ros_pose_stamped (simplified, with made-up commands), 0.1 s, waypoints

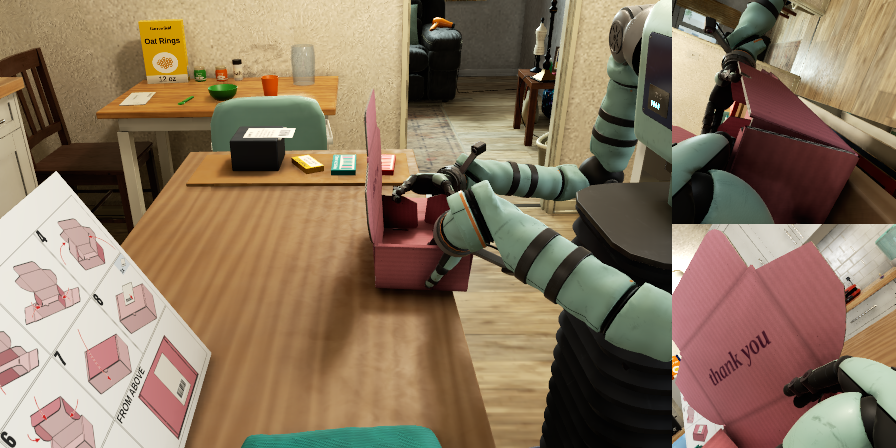R 436 -89 936, 6 100 -1, 99 -5 12, 81, tips 13 -6 103, 18 89 104, 3 90 105. L 451 101 885, 36 -15 -92, 11 99 -11, 18, tips 13 -26 103, 17 -57 105, 4 -57 105. Base. Camera 565 925 1363, 3 -90 -42, -100 -2 -2
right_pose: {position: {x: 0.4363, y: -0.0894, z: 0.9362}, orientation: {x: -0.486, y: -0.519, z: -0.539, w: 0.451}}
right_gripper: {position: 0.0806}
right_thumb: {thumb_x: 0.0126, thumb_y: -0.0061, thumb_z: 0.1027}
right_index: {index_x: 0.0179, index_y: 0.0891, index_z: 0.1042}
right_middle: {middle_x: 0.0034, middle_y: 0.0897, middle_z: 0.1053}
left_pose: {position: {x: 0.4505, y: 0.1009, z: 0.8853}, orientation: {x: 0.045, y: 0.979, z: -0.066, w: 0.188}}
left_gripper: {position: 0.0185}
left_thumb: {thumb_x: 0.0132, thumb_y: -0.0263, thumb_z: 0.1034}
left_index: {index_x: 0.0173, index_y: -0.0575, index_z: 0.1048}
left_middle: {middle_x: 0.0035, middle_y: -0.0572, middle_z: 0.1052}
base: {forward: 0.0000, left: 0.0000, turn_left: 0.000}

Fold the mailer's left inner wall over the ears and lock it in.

right_pose: {position: {x: 0.4372, y: -0.0897, z: 0.9292}, orientation: {x: -0.492, y: -0.509, z: -0.532, w: 0.465}}
right_thumb: {thumb_x: 0.0121, thumb_y: -0.0062, thumb_z: 0.1027}
right_index: {index_x: 0.0178, index_y: 0.0891, index_z: 0.1042}
right_middle: {middle_x: -0.0072, middle_y: 0.0899, middle_z: 0.1043}
left_pose: {position: {x: 0.4520, y: 0.1017, z: 0.8887}, orientation: {x: 0.048, y: 0.977, z: -0.087, w: 0.188}}
left_gripper: {position: 0.0010}
left_thumb: {thumb_x: 0.0152, thumb_y: -0.0437, thumb_z: 0.0977}
left_index: {index_x: 0.0173, index_y: -0.0442, index_z: 0.1019}
left_middle: {middle_x: 0.0034, middle_y: -0.0488, middle_z: 0.1029}
base: {forward: 0.0002, left: -0.0002, turn_left: 0.000}
